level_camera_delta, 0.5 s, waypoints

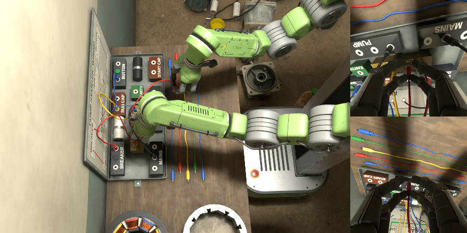R -6 1137 512, -25 96 -7, 29 0 -96, 13, tips 18 -14 147, 18 14 147, -18 9 146, -18 -9 147. L -141 1196 372, -27 96 5, -17 0 -98, 13, tips 18 14 147, 18 -14 147, -18 -7 145, -18 9 145. Base. Camera 1274, -2 94 33, 100 2 0

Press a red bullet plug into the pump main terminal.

R500500500500500500501t500500500i500500500m499489496r496509496 L505523500500500499501t500500500i500500500m500508496r500487495 B500500500
